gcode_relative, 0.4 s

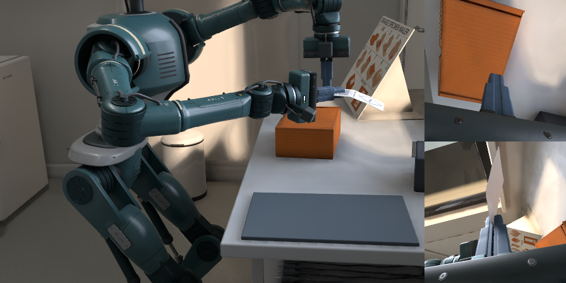R 579 -139 1003, 75 66 -5, -5 -2 -100, 0. L 539 -4 990, 2 -1 -100, 100 3 1, 0. Base. Camera 693 -1413 1296, -30 90 -30, 95 30 -5

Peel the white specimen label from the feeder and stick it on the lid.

T1 G91 G1 X-80.4 Y63.8 Z-9.0 A0.6 B0.1 C1.2 S0.4
